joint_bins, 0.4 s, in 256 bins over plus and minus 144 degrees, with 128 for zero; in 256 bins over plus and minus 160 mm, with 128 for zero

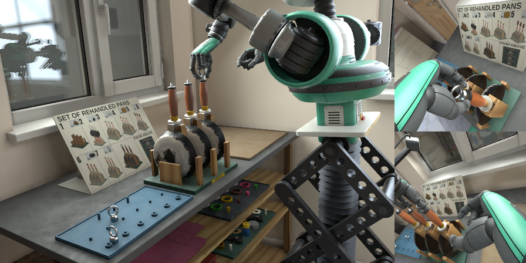R joints 76 105 -71 137 131 -25 32, 389 -183 383, 1 88 -47, 100 -2 0, 21, tips 14 22 125, 15 72 126, 6 43 74, -10 40 66, -22 39 59. L joints 128 9 -109 90 97 -103 132, 470 11 361, 0 -3 -100, -50 -87 3, 22, tips 15 -28 124, 24 -65 126, 6 -65 125, -10 -40 66, -21 -39 60. Torso joints 288. Base. Camera -275 1145 490, 55 -80 -25, -83 -56 -6

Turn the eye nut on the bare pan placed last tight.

128 128 128 128 128 128 128 56 128 128 128 128 128 128 128 128 128 128 128 128 128 128 128 128 128 128 127 128 127 129 35 128 124 127 128 130 128 128 130 128 128 128 128 128 128 128 128 128 128 128
